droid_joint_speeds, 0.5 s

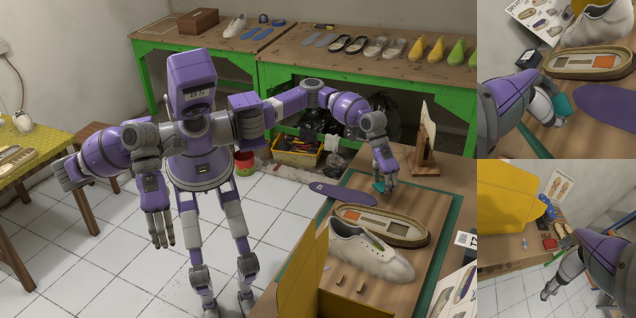R joints 144 36 -73 92 -102 98 -127, 567 -127 339, 0 0 -100, 100 0 0, 96, tips 15 -12 123, 21 106 124, 4 106 125, -13 107 122. L joints 126 123 -97 103 97 -51 -18, 300 589 60, 0 0 -100, -99 -10 0, 50, tips 15 -14 124, 24 -79 125, 6 -79 125, -10 -42 57. Torso joints 345. Base. Camera 1362 -45 1032, -82 11 -57, 21 97 -11

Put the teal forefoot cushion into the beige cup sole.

[0.01, 0.00, 0.00, -0.01, 0.00, 0.01, 0.00, 0.00, 0.000, 0.000, 0.000, 0.000, 0.000, 0.000, 0.000, 0.000, 0.000, 0.000, 0.000, 0.000, -0.17, -0.75, 0.14, 0.02, -1.12, -0.28, 2.11, 0.63, 0.000, 0.000, 0.000, 0.000, 0.000, 0.000, 0.000, 0.000, 0.000, 0.000, 0.000, 0.000, -0.004, 0.000, 0.000, 0.000]
